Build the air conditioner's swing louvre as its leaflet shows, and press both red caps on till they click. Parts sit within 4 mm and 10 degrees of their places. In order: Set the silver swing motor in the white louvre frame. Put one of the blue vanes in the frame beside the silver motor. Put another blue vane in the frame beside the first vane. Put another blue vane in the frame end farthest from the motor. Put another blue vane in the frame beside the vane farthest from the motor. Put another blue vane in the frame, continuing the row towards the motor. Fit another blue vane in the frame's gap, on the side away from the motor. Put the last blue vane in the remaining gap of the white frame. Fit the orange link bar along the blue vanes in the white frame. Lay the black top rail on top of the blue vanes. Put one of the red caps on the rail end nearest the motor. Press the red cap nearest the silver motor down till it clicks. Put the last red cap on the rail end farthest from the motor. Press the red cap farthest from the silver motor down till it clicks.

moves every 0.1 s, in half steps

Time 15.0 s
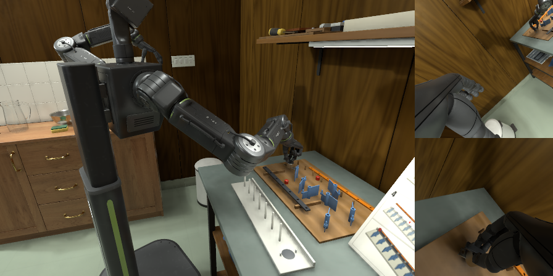C521 R582618472500600500587500549007t512528605i520546606m505549605r492533553l483533548e521574397 L426522573500600499401500484080t513510603i518411604m503410605r489410602l476412586e339502542

R497440499r500500498l500500498
R497436499
R499444498r500501498l500500498
R499458498
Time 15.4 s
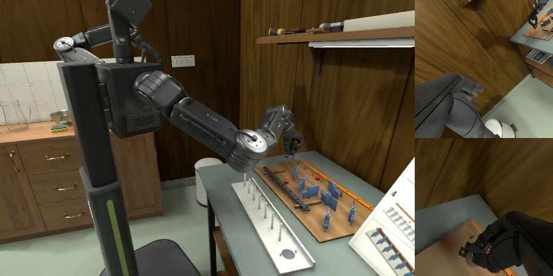C521 R582607472500600500587500549007t512528605i520546606m505549605r492534550l482533545e523571396 L426522573500600499401500484080t513510603i518411604m503410605r489410602l476412586e339502542

R500474500
hold
hold
Rt502507498i499495498r500501499l500501499
hold
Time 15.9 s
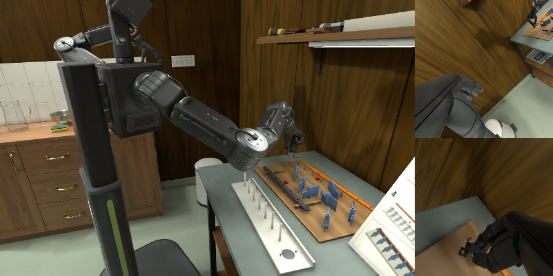C521 R582605473500600500587500549007t512528605i520546606m505549605r492534549l482533545e523570396 L426522573500600499401500484080t513510603i518411604m503410605r489410602l476412586e339502542

hold
R494490483500504500500
R487482464500508500500
R479478437500522500500
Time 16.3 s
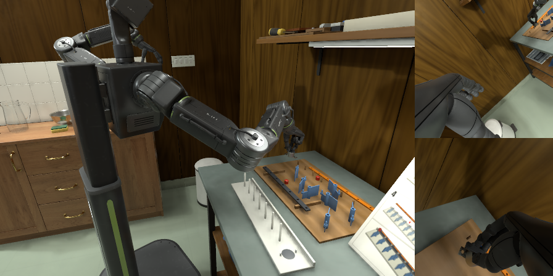C521 R581604470500600500588500548007t512528605i520546605m505549605r492535549l482534544e523569394 L426523573500600499401500484080t513510603i518411604m503410605r489410602l476412586e339502542

R473482415502534499500
R467488398502548499500
R465494390502556499500e467452418
R463496387500560500500e473430420
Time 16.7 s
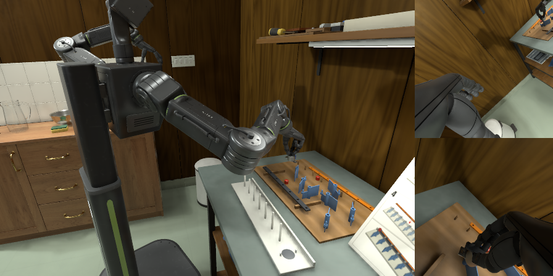C521 R577602455501600501597499526007t512528605i520546605m505549605r492535549l482534544e518563381 L426522573500600499401500484080t513510603i518411604m503410605r489410602l476412586e339502542

R463498387500562500500e475414425
R462498385500562500500
R460498384500562500500
R460498384500562500500
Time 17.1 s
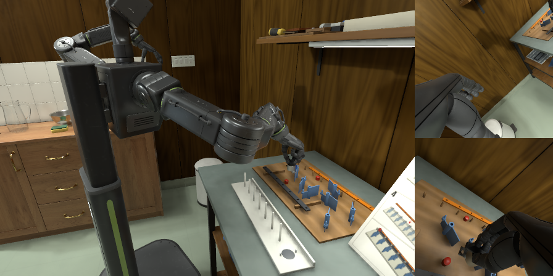C521 R571602437502600502600498490007t512528605i520546605m505549605r492535549l482534544e514548369 L426522573500600499401500484080t513510603i518411604m503410605r489410602l476412586e339502542

R462498383499564498500
R462498385499564498500
R462498385499562498500
R462498385499562498500t503508498m500497499r500501499l500501500
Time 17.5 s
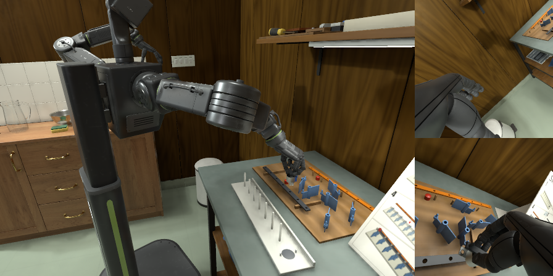C521 R564602418504600501590497456007t512528605i520546605m505549605r492535549l482534544e510529364 L426522573500600499401500484080t513510603i518411604m503410605r489410602l476412586e339502542

R462498383497564499500
R462498383497564499500
R462498383497564499500
R462498383499564498500
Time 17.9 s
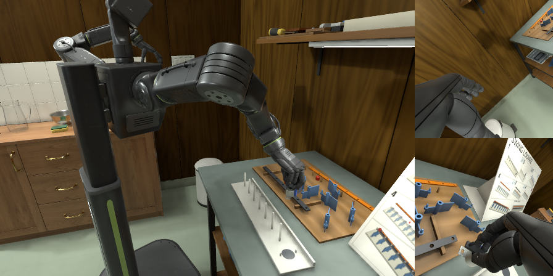C521 R558602399505600499569496427007t513528605i520546605m506548605r492536548l482535544e507515364 L426522573500600499401500484080t513510603i518411604m503410605r489410602l476412586e339502542

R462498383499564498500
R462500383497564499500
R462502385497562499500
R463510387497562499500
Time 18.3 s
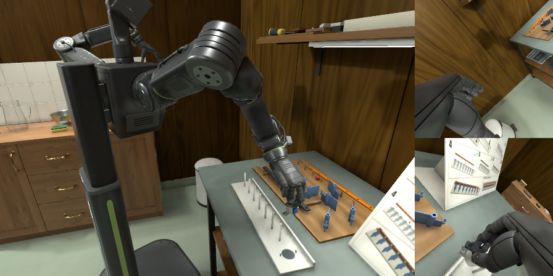C521 R552602379505600497539495408007t513528605i520546606m506548605r492536548l482535544e503507364 L426522573500600499401500484080t513510603i518411604m503410605r489410602l476412586e339502542

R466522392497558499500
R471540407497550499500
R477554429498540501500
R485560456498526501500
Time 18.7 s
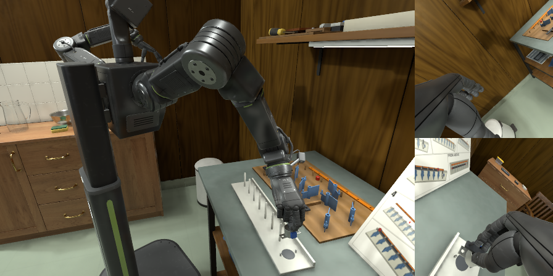C521 R547608364505600495510495401007t513528605i520546606m506548605r492536548l482535544e502508364 L426522573500600499401500484080t513510603i518411604m503410605r489410602l476412586e339502542

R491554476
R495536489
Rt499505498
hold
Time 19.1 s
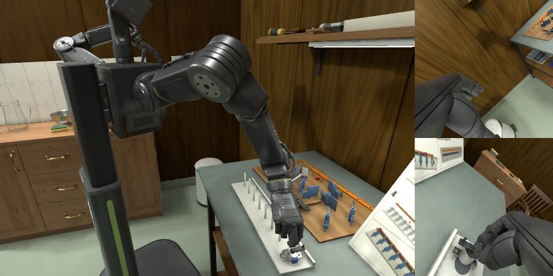C521 R546615360504600494504494400000t514534603i520542604m505546604r492536548l482535544e504513363 L426522573500600500401500484080t513510603i518411604m503410605r489410602l476412586e339502542

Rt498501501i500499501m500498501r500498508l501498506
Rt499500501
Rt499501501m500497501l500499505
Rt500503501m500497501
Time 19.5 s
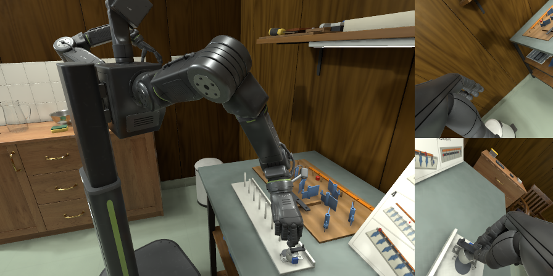C521 R546615360504600494504494400000t512534604i520542606m505544605r492534555l482533549e504513363 L426522573500600500401500484080t513510603i518411604m503410605r489410602l476412586e339502542

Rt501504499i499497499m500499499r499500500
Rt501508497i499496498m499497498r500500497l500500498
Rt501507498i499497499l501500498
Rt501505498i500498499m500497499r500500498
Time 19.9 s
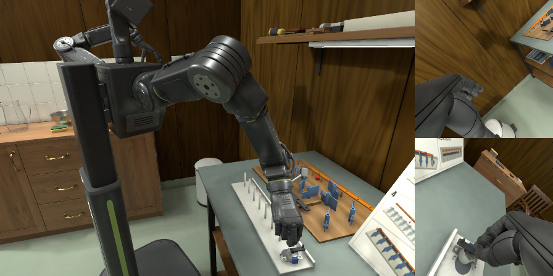C521 R546615360504600494504494400000t512536604i520542605m505543604r492534553l482533548e504513363 L426522573500600500401500484080t513510603i518411604m503410605r489410602l476412586e339501542

R502498499501498502500t501501499i500500499m501500500
R505498496504494503500t500494500i501507501m501507501r500500501l500500501
R508498494506492504500t500487501i501512501m500513501r500500502
R510496493506490504500t500487500i500514500m500513500
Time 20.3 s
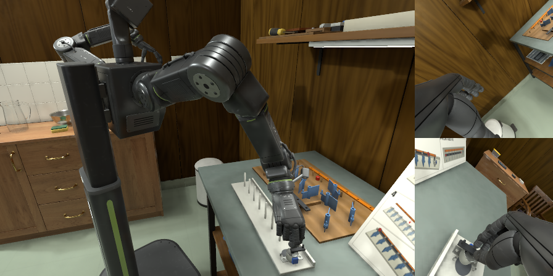C521 R547615360503600496507496400006t513530604i521548606m506549605r492534554l482533549e504513363 L426522573500600500401500484080t513510603i518411604m503410605r489410602l476412586e339501542

R510496493507490505500t500491500l500500501
R508496494506492504500r500500501l500500501
R506498495505494502500t500498500
hold
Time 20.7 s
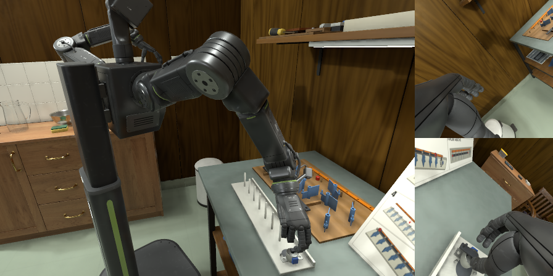C521 R548614359501600500511499401023t513522604i520558605m506557605r492534555l482533550e503512363 L426522573500600500401500484080t513510603i518411604m503410605r489410602l476412586e339502542

hold
hold
R498508501498498501500
R498518501
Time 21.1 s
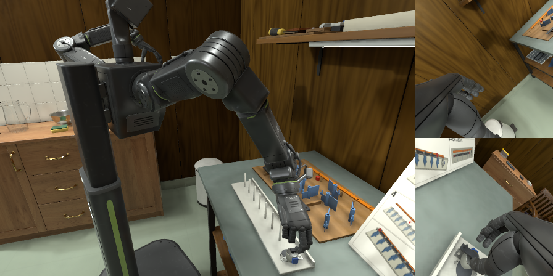C521 R548615359500600500512500401024t513521604i520558605m506557605r492534555l482533550e503512363 L426522573500600500401500484080t513510603i518411604m503410605r489410602l476412586e339501542

R498526501499498503500
R500526500501498502500
R498522501
R498514501
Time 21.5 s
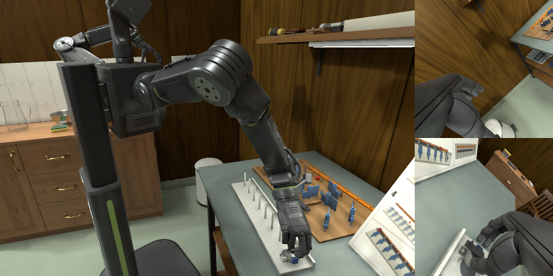C521 R548619359499600500514500401024t513521604i520558605m506557605r492534555l482533550e505515363 L426522573500600500401500484080t513510603i518411604m503410605r489410602l476412586e339502542

R498508501
hold
hold
hold
Rt500503500i500497500m500498500
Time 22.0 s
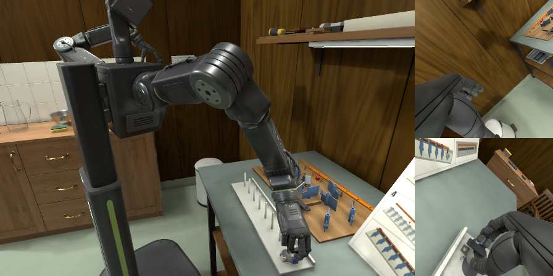C521 R548620359499600500514500401024t513521604i520558605m506557605r492534555l482533550e505516363 L426522573500600500401500484080t513510603i518411604m503410605r489410602l476412586e339502542

Rt500505500i500495500m500496500
Rm500496500
Rt500504500i500495500m500496500
Rt500504500i500495500m500495500
